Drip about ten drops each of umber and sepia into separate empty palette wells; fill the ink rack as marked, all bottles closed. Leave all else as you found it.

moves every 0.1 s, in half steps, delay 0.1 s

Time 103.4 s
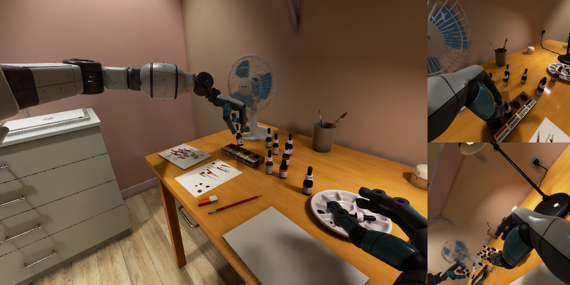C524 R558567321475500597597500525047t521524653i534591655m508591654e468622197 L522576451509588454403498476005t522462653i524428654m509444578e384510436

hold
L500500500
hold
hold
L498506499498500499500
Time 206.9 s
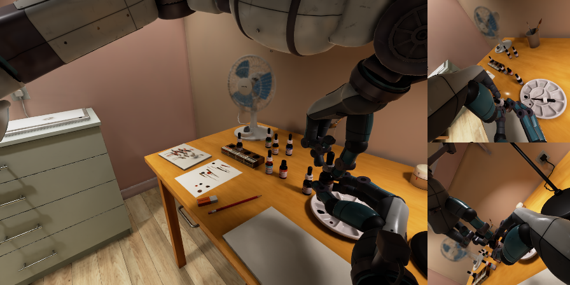C524 R553564333475504597597500525019t521535653i534574655m508574654e511588167 L553553335500600499525499403011t522464653i523419655m509446593e480463381

Lt500502500i501504500
Li501504500
Li500504500
L500500500500502500500i500504500
Rt503536487m500484492 L500500500500512500500i500504500
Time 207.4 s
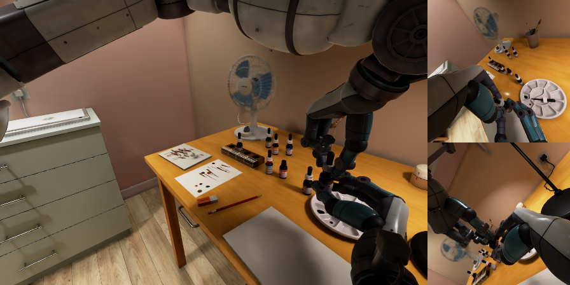C524 R553564333475504597597500525019t521535653i534574655m508574654e511588167 L553553335500600499525499403010t522466653i524424655m508446593e480463381

L500500500500524500500t500499500i500501500e489490508
L500500500499544497500t500492499i501507498m500500498
L501500498499562497500t501483496i502515495m500501496e468482530
L500500500499578497500t502477493i504521491
L498500499499588497500m500500496e449518570
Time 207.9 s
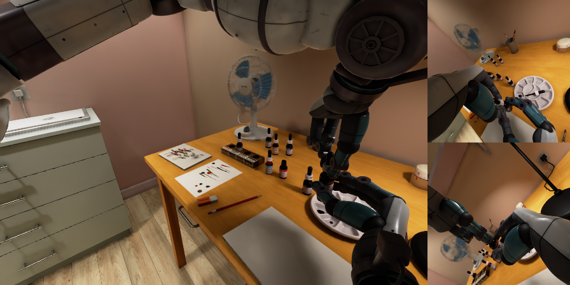C524 R553564333475504597597500525019t520535653i534573655m510575654e512588167 L554553335500600499486499401005t522463653i524427655m509446590e476460385

L500500500499592497500t502479493i504522491m500500496
L502500501499592497500m500500496
L501500498497592496500m500500496
L501500498496592498500m500500496e427528572
L500500500496592498500e425526567
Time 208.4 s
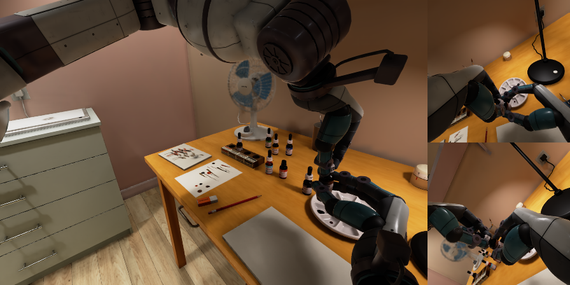C524 R553564333475504597597501525019t520535653i534573655m510574654e512588167 L554553334499600500416500445004t522462652i524427654m509446584e461465403

L500502500496592498500m500500496
Rt505536487 L502502501495584497500e445534547
L502500501495574497500
L500500500496568498500m500499498e471524525
L501500498496564500500
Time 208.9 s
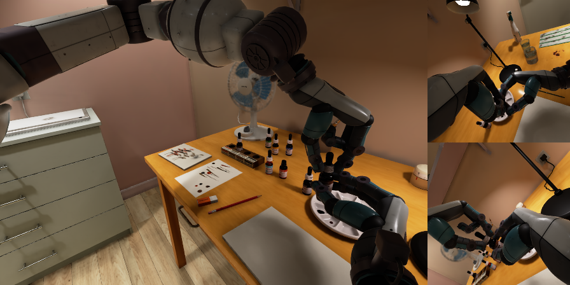C524 R553564333475504597597500525019t521535653i535573655m510574654e512589167 L554553334500600500402500519004t523461652i524427654m509446580e446472416

L501500498496560500500
L503500499498556499500t499480494m500499500e500558516
L501500498498542499500e503566515
R500500500 L500500500500486500500t496480494e496484498
hold
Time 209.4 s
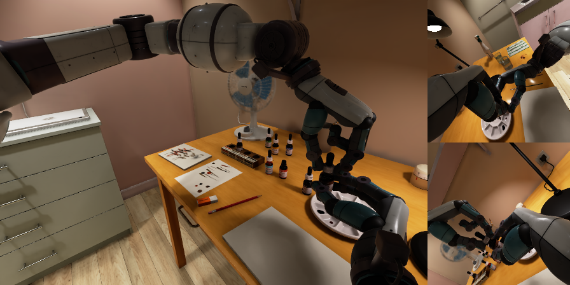C524 R553564333475504597597501525019t521535654i534573654m510574654e511589167 L554554334500600499419501559005t526461653i524427654m509444579e444484421

hold
hold
hold
Rt503524493i498491497m498489496 L501502503500498500500
Rt501506499i499498499m500497499 L498498499500496500500
